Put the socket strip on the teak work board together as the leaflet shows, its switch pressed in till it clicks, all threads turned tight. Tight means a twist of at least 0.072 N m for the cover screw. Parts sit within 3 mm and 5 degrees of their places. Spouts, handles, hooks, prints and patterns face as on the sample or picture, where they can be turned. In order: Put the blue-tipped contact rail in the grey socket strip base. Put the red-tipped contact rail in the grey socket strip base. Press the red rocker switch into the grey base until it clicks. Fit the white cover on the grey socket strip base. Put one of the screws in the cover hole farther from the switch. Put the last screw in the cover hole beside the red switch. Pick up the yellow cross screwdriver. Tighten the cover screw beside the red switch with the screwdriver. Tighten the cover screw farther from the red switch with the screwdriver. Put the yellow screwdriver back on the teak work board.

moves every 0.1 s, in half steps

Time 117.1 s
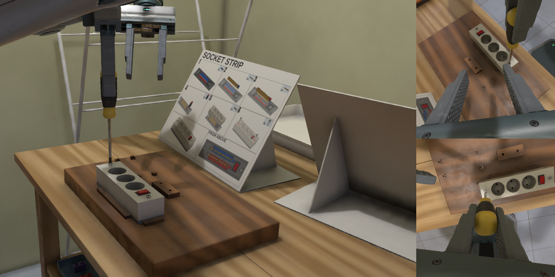C520 R452560478500600500515500401029e474496396 L467556501505575434400500492056e387530574

R496502498500636500500
R496502498500642500500
R496502498500644500500
R496502498500646500500e478458499
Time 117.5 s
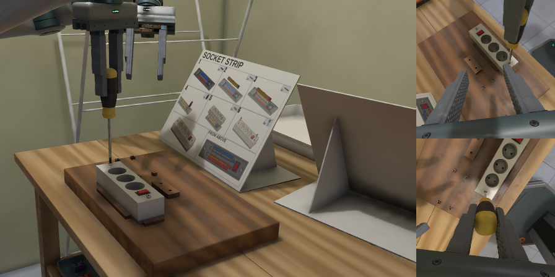C520 R452560478500600500437500422029e471491396 L467556501505575434400500492056e387530574

R496502498500646500500
R496502500500646500500
R496502500500646500500e471452507
R498502500500646500500
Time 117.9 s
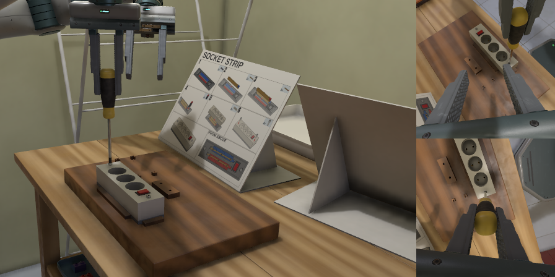C520 R452560478500600500400500499029e467483395 L467556501505575434400500492056e387530574

R498502500500646500500
R498502500500646500500e463450510
R498502500500646500500
R498502500500646500500
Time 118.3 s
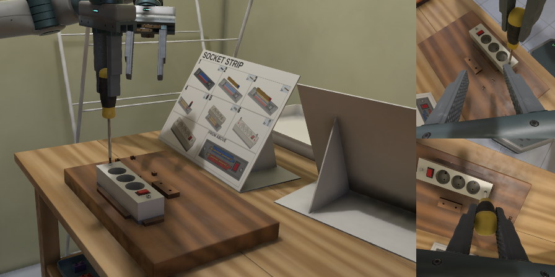C520 R452560478500600500436500577029e460473396 L467556501505575434400500492056e387530574

R498502500500646500500e452448519
R498502500500646500500
R498502500500646500500
R498498500500616498500
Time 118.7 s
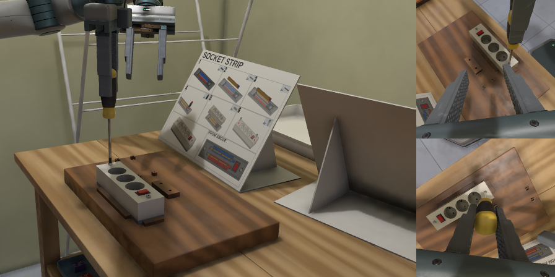C520 R452560479499600500519500598029e451463398 L467556501505575434400500492056e387530574

R498490500500568498500
R498488500500496500500
R498488498500428500500
R498494496500380500500e554548486
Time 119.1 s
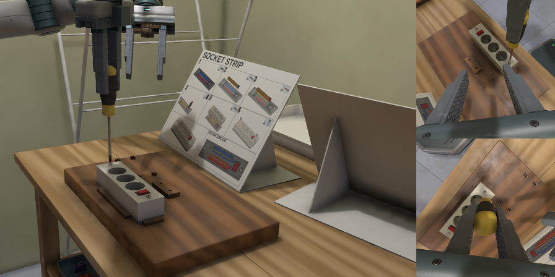C520 R452559479500600500531500595029e449462399 L467556501505575434400500492056e387530574

R498498496500360500500
R498498498500354500500
R496498498500354500500e553562492
R498498498500354500500
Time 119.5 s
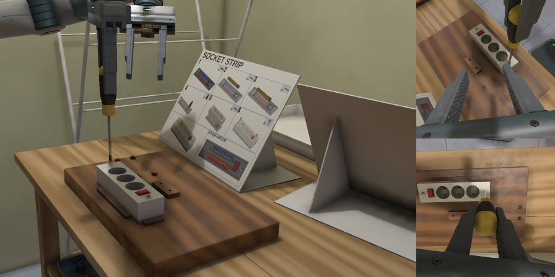C520 R452559479500600500448500586029e458471396 L467556501505575434400500492056e387530574

R498498498500354500500
R498498498500354502500e540558501
R498500498500354502500
R498500498500356500500
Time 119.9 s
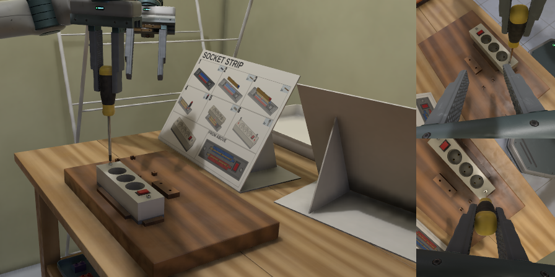C520 R452559478500600500401500514029e465481395 L467556501505575434400500492056e387530574

R498500498500356500500e532554504
R498498498500354500500
R498498498498354500500
R500498498500360500500e523548509
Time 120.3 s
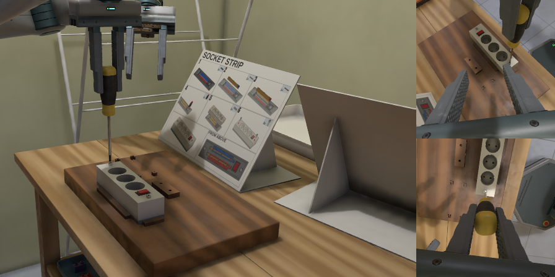C520 R452559478500600500426500433029e471490396 L467556501505575434400500492056e387530574

R500498498500368500500e515534506
R500498498500372500500e511526505
R498498498500368500500
R498498498498360500500e517540510
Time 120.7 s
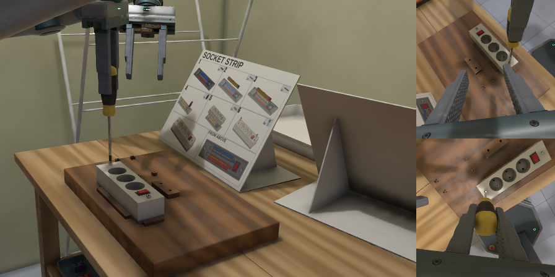C520 R452559478500600500496500400029e473495396 L467556501505575434400500492056e387530574

R498498500500356500500
R498498500500354500500e515542512
R498498500500354500500
R498498500500368500500
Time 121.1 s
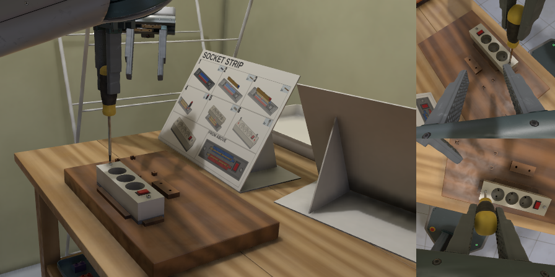C520 R452559478500600500566500425029e476502398 L467556501505575434400500492056e387530574

R498498498500412500500
hold
hold
hold
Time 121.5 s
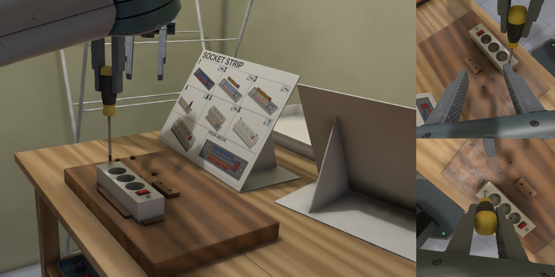C520 R452559478500600500594500466029e477506399 L467556501505575434400500492056e387530574

hold
R498506500500500498500
R498512500500508498500
R496512498500548500500e498492500
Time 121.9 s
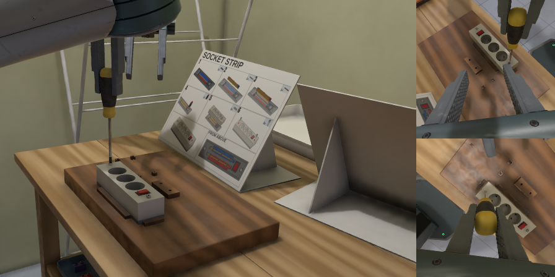C520 R452561479500600500593500463029e477506399 L467556501505575434400500492056e387530574

R496504498500596500500e493476495
R496502498500630500500
R496502498500642500500e487464494
R498502498500646502500
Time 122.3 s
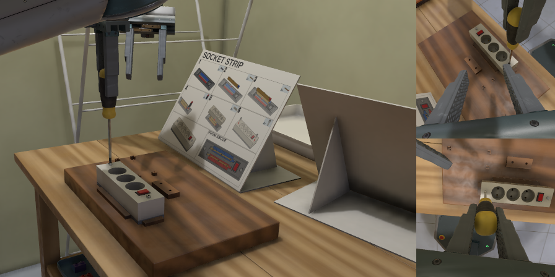C520 R452561478501600500544500410029e475501398 L467556501505575434400500492056e387530574

R498502498500648502500
R496502498500648500500e484460496
R496502498500648500500
R496502498500648500500e481456494
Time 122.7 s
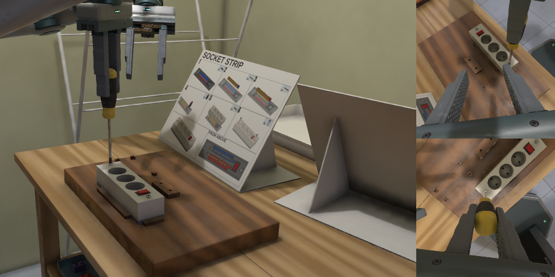C520 R452561478501600500458500409029e472493396 L467556501505575434400500492056e387530574

R496502498500648500500
R496502500500646500500e476456499
R496502500500646500500
R496502500500646500500e471452503
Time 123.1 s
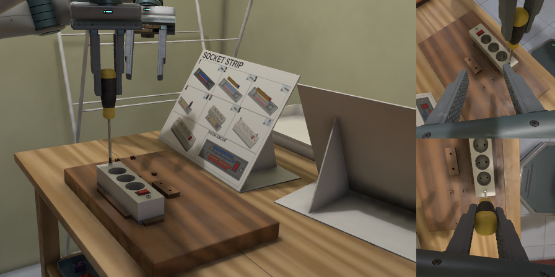C520 R452561478500600499407500464029e468485396 L467556501505575434400500492056e387530574

R496502500502648500500
R496502500502648500500e467450504
R498502500502648500500
R498502500500646500500e461450510
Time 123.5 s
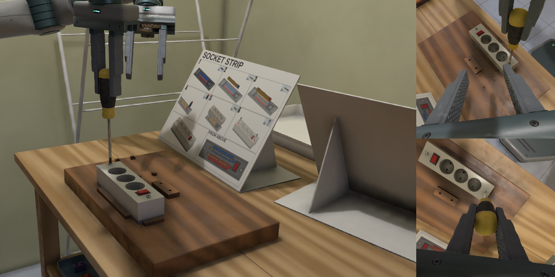C520 R452561478500600500419500559029e462476396 L467556501505575434400500492056e387530574

R498502500500646500500
R498502500500646500500e452446517
R498502500500648500500
R498502500500648500500
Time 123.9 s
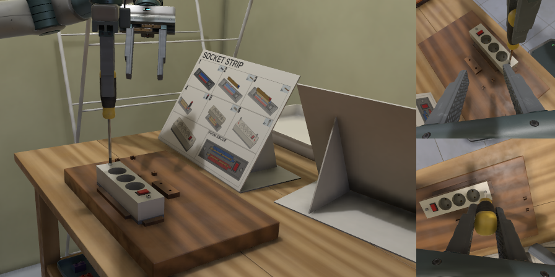C520 R452561479500600500494500600029e454466398 L467556501505575434400500492056e387530574

R498502500500638500500
R498496498500598500500
R498490498500542500500
R498488498500468500500
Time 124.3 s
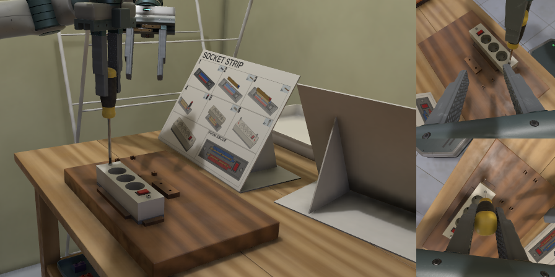C520 R452560479500600500544500590029e446460400 L467556501505575434400500492056e387530574

R498490498500406500500e540534488
R498496498500370500500e554550486
R498498498500358500500
R498498498500356500500
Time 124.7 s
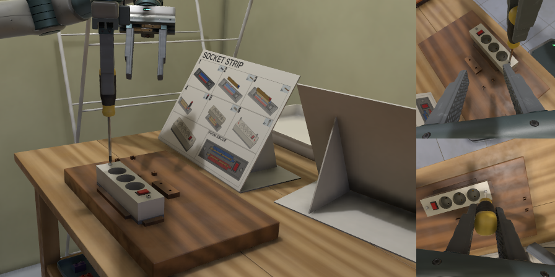C520 R452559479500600499471501596029e454466398 L467556501505575434400500492056e387530574

R496498498500354502500
R498498498500354502500e549560494
R498498498500354502500
R498498498502354500500
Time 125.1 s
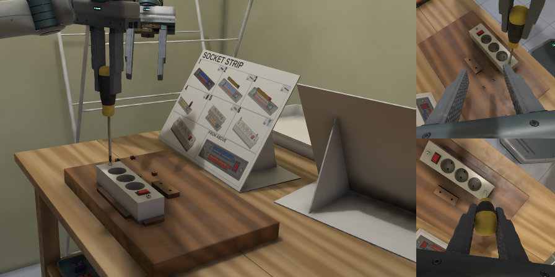C520 R452559479500600499408500538029e462476396 L467556501505575434400500492056e387530574

R496498498500354500500e538556500
R498498498500354500500
R498498498500354500500e530552505
R498500498500354502500
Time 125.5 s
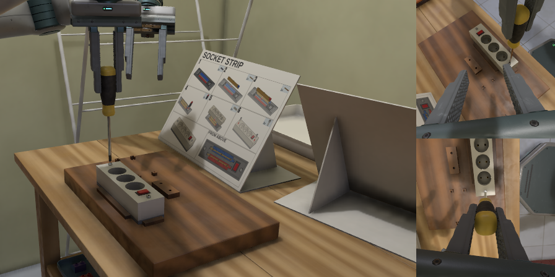C520 R452559478500600500412500453029e468485396 L467556501505575434400500492056e387530574

R498500498500354500500
R500498498500354500500e523550509
R500498498500354500500
R498498498498354500500
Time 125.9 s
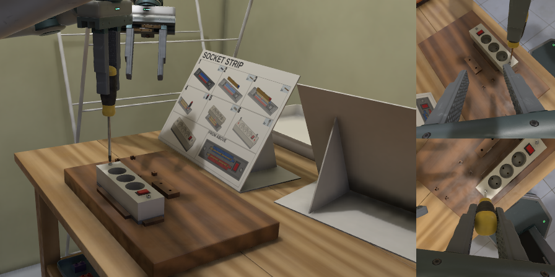C520 R452559478500600500480500402029e473494396 L467556501505575434400500492056e387530574

R498498498498354500500e519546512
R498498498500354500500
R500498500500354500500e515540510
R500498500500356500500
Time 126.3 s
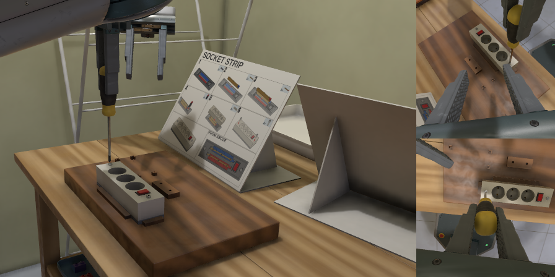C520 R452559478500600500563500423029e476502398 L467556501505575434400500492056e387530574

R498498500500364500500
R498498500500404500500
R498498498500450500500
hold
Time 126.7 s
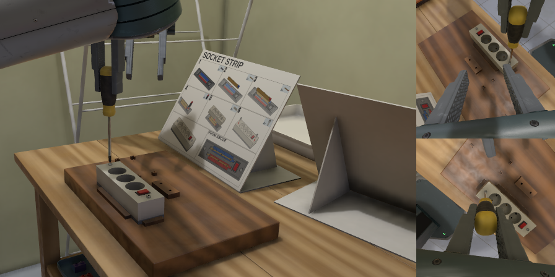C520 R452559479500600500593500464029e477507399 L467556501505575434400500492056e387530574

R498498498500496498500
hold
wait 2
R498500500
R500504500
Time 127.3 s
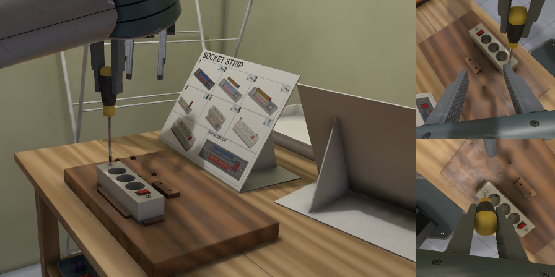C520 R452559479501600500594499466029e477507399 L467556501505575434400500492056e387530574

R500510500500508500500
R498510498500550500500e498492496
R498504498500596500500e493476495
R498502498500630500500
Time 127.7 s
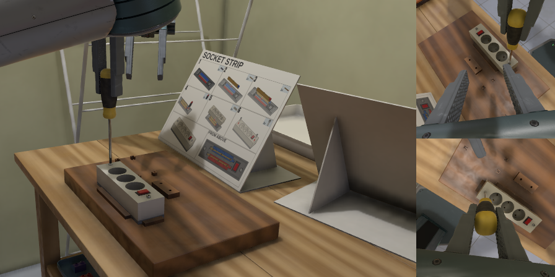C520 R452561479500600500583500444029e477505399 L467556501505575434400500492056e387530574

R498502498500642500500
R498502498500646500500e487462492
R498502498502648500500
R496502498502648500500
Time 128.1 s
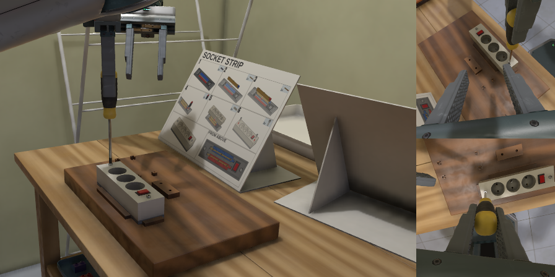C520 R452561479500600500512500401029e474499397 L467556501505575434400500492056e387530574

R496502498502648500500e485462494
R496502498500646500500
R498502500500646500500e480456498
R498502500500646500500
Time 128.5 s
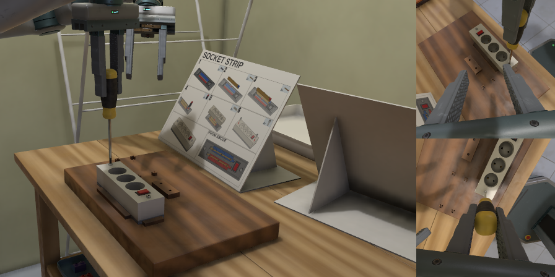C520 R452561478500600499430500428029e471491396 L467556501505575434400500492056e387530574

R496502500502646500500
R496502500502646498500e474454499
R496502500502646498500
R498502500500646500500e467450504
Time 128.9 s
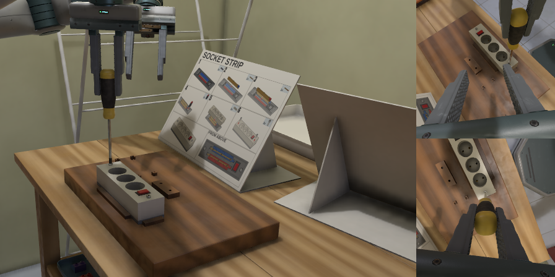C520 R452561478500600500400500508029e467483396 L467556501505575434400500492056e387530574

R498502500500646500500
R498502500500646500500
R498502500500646498500e458448511
R498502500500646498500
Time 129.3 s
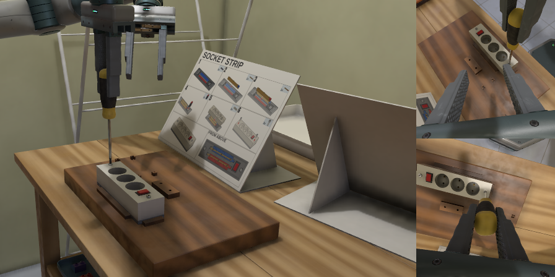C520 R452561479500600500443500582029e460474397 L467556501505575434400500492056e387530574

R498502500500648498500
R498502500500646500500e447446520
R500502498500638500500
R500496498500598500500
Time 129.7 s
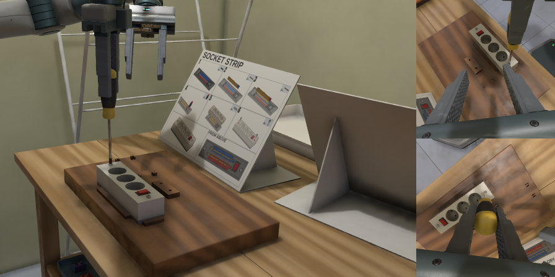C520 R452561479500600500526500597029e451464399 L467556501505575434400500492056e387530574

R498490498500544498500
R498488498500470498500
R498490498500414500500
R498496498500378500500
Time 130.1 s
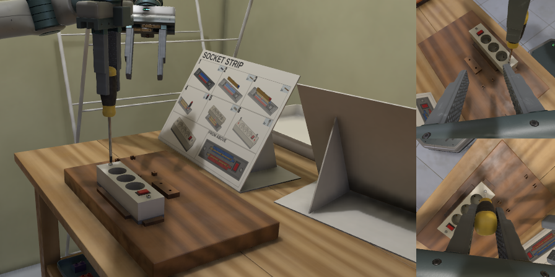C520 R452560479500600500526500597029e450463398 L467556501505575434400500492056e387530574

R498498498500368500500
R498498498500364500500e551556492
R498498498500364500500
R498498498500364500500
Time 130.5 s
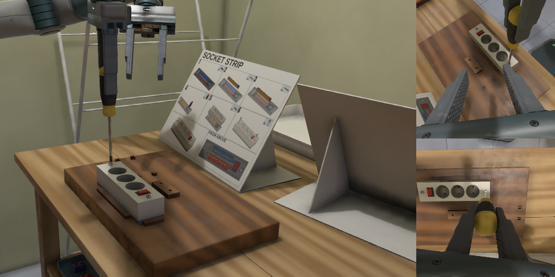C520 R452560479500600500448500585029e459472396 L467556501505575434400500492056e387530574

R498498498500366500500e540554499
R498498496500366502500
R498498496498364500500
R498498498500364500500e532554504
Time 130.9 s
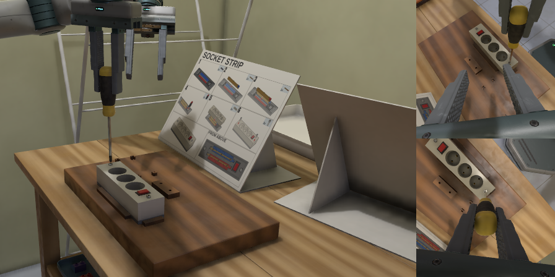C520 R452559478500600500402500520029e466481395 L467556501505575434400500492056e387530574

R498498498500364500500
R498498498500364500500e526548505
R498498498500364500500
R498498498500364500500
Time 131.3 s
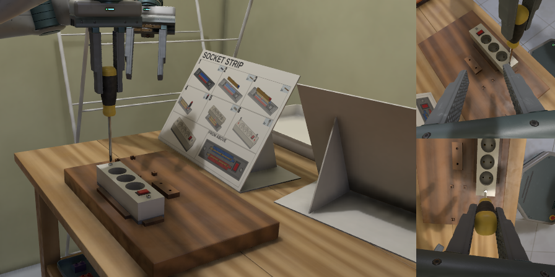C520 R452559478501600500419500442029e471490396 L467556501505575434400500492056e387530574

R498500498498372500500e519544508
R500500498498410500500
hold
R498496500500486500500
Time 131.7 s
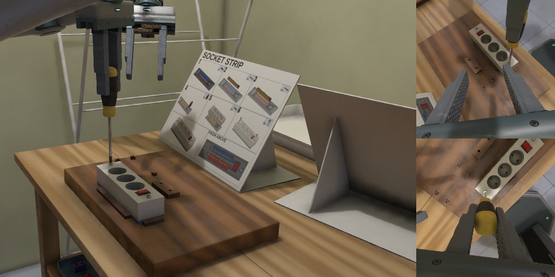C520 R452560478500600500463500407029e473495396 L467556501505575434400500492056e387530574

hold
hold
hold
R498500500
R498506500
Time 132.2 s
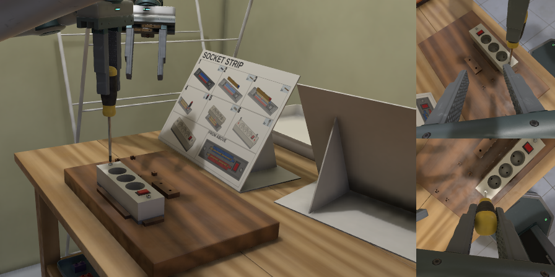C520 R452560479500600500466500406029e473495397 L467556501505575434400500492056e387530574

R498512500500508500500
R498510498500548500500
R496506498502594500500e490476497
R496502498502628500500
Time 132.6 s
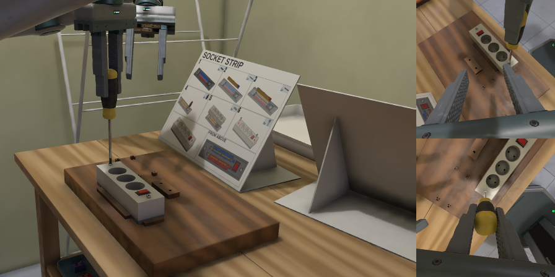C520 R452561478500600499445500417029e472494397 L467556501505575434400500492056e387530574

R496502500502642500500
R496502500502644500500e478458497
R498502500502644500500
R498502500502644500500
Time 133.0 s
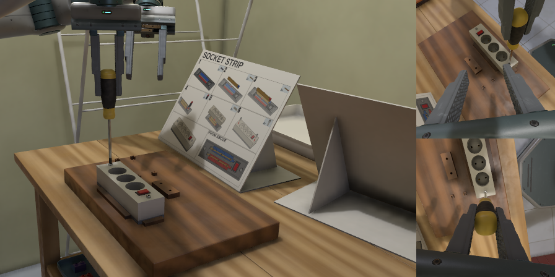C520 R452561478500600499401500487029e468486396 L467556501505575434400500492056e387530574

R498502500502644500500e470452503
R496502500500644498500
R496502500500644498500
R498502500500644498500
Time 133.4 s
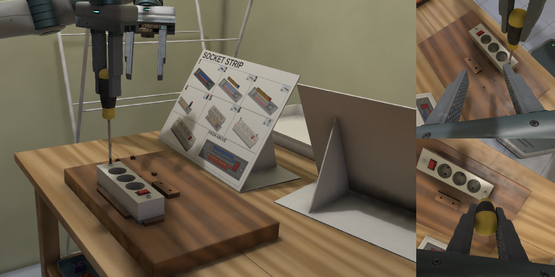C520 R452561479500600499426501567029e463477396 L467556501505575434400500492056e387530574

R498502500502640500500e460452512
R500502500502620500500
R498502500500590500500
R498502500500554500500
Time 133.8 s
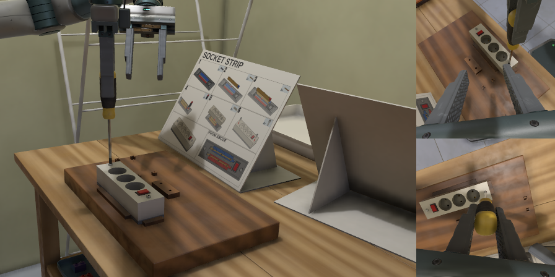C520 R452561479500600500484500599029e456469398 L467556501505575434400500492056e387530574

hold
hold
hold
hold
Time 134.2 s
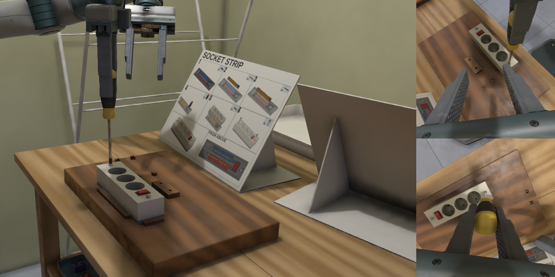C520 R452561479500600499501501600029e455468398 L467556501505575434400500492056e387530574

R498500498500496500500
R498498498500492500500
R498492498
R498482498
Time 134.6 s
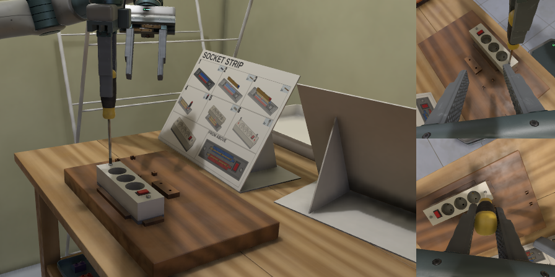C520 R452561479500600499498501600029e455468398 L467556501505575434400500492056e387530574

R498470498
R498462498502492498500
R505466494508468499500
R511472489516438498500
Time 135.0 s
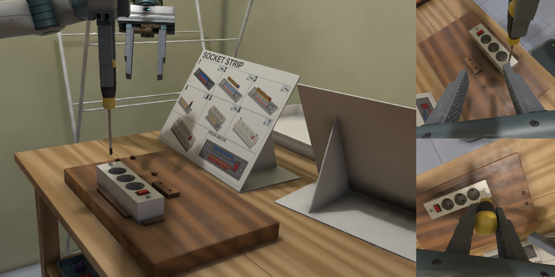C520 R452555479501600502487498599029e455467396 L467556501505575434400500492056e387530574

R518488482523408495500
R523500478527390491500e556566412
R523508478530382485500e555574408
R522508480530380481500e553582407
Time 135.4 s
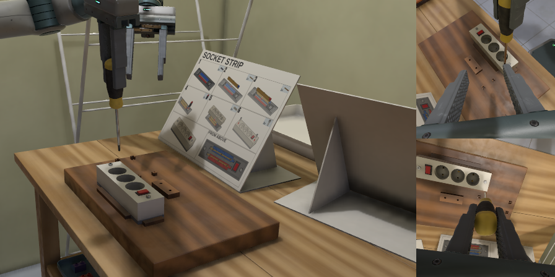C520 R456555476500599516436487576029e463476381 L467556501505575434400500492056e387530574

R522508480531380473500e547586409
R522508480532382469500e541588410
R525510479533384461500e532590411
R524508481533384458500e524588412
